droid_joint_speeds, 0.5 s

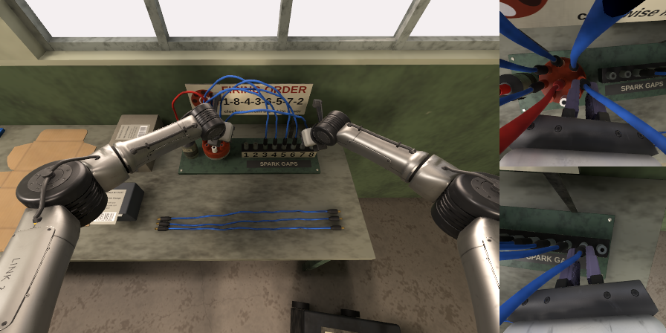R joints 76 31 -94 68 68 -50 30, 712 -207 113, 47 12 -88, 26 -96 1, 14. L joints 77 20 -91 68 62 -57 41, 710 91 142, 47 -13 -87, -25 -97 0, 14. Torso joints 394. Base. Head 0 58. Camera 229 0 709, 53 0 -85, 0 -100 0

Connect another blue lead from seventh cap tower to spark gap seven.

[-0.01, -0.01, 0.00, -0.02, 0.00, 0.01, -0.01, 1.00, -0.01, 0.00, 0.00, -0.01, -0.01, 0.01, 0.00, 1.00, 0.000, 0.000, 0.000, 0.000, 0.00, 0.00]
